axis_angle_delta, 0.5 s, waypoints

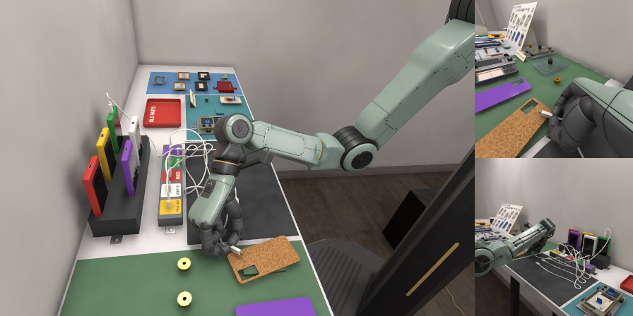R 298 540 9, -50 2 -86, 16 99 -7, 0, tips 22 45 129, 25 63 131, 8 53 78, -13 50 69. Base. Camera 107 832 532, 44 -66 -61, -79 -61 9

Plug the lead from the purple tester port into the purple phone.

position: 0.4 -0.1 1.9; rotation: -0.57 -0.80 -0.17 1.4; thumb: 0.1 0.7 -0.3; index: 0.1 -0.7 -0.4; middle: 0.0 0.1 -0.1; ring: 0.0 0.1 -0.1
base: 0.0 0.0 0.0
